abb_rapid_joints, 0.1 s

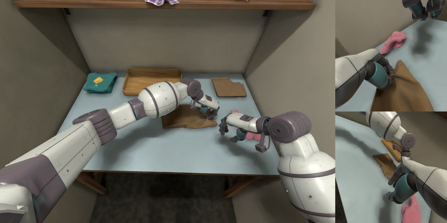R joints 6 33 0 130 47 -79 -13, 487 -239 937, 5 3 -100, 79 61 6, 26, tips 21 35 154, 30 81 155, 6 81 155. L joints 61 12 -69 72 72 -54 -35, 676 -184 823, 1 -4 -100, -15 99 -4, 0, tips 22 -52 150, 29 -71 153, 6 -71 152. Torso joints 554. Base. Camera 123 6 1529, 63 5 -78, 8 -100 0
T_ROB_R: MoveAbsJ [6.0,33.3,-0.1,130.0,47.4,-79.3,-12.9], vmax, fine, tool0;
T_ROB_R: g_MoveTo 25.7;
T_ROB_R: Set_thumb [21.0,35.2,153.5];
T_ROB_R: Set_index [30.0,81.2,154.8];
T_ROB_R: Set_middle [5.6,81.4,154.8];
T_ROB_L: MoveAbsJ [61.4,12.1,-68.8,72.1,72.2,-54.0,-35.2], vmax, fine, tool0;
T_ROB_L: g_MoveTo 0.0;
T_ROB_L: Set_thumb [21.7,-51.6,149.9];
T_ROB_L: Set_index [29.4,-71.5,153.3];
T_ROB_L: Set_middle [5.8,-70.8,152.3];
Set_torso [554.2];
Set_base [0.0,0.0,0.0];

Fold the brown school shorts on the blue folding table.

T_ROB_R: MoveAbsJ [6.1,33.2,-0.1,130.0,47.4,-79.3,-12.8], vmax, fine, tool0;
T_ROB_R: g_MoveTo 25.9;
T_ROB_R: Set_thumb [21.2,35.6,153.5];
T_ROB_L: MoveAbsJ [61.3,12.4,-68.8,72.2,72.2,-54.1,-35.3], vmax, fine, tool0;
T_ROB_L: Set_thumb [23.8,-66.5,144.8];
T_ROB_L: Set_index [29.4,-57.5,148.3];
T_ROB_L: Set_middle [5.9,-66.3,151.1];
Set_base [0.2,0.1,0.0];
